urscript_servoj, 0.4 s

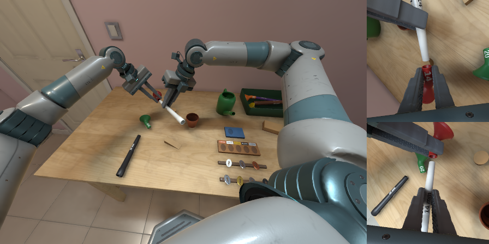R joints 103 53 -94 119 -84 64 66, 580 -165 184, 24 41 -88, 6 -91 -40, 14. L joints 84 8 -70 74 -87 78 -106, 673 -148 168, -1 -53 -85, -17 84 -52, 17. Torso joints 620. Base. Head -26 46. Camera 129 -37 546, 63 -30 -72, -43 -90 0
servoj([1.7964, 0.9271, -1.6342, 2.0822, -1.4650, 1.1159, 1.1559]) # right
rq_move(226) # right
servoj([1.4635, 0.1333, -1.2205, 1.2924, -1.5255, 1.3610, -1.8513]) # left
rq_move(221) # left
set_torso([0.620])
set_base([0.000, 0.000, 0.0000])
set_head([-0.4500, 0.7984])

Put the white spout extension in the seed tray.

rq_move(255) # right
servoj([1.4596, 0.1470, -1.2236, 1.3473, -1.5326, 1.3558, -1.8098]) # left
rq_move(255) # left
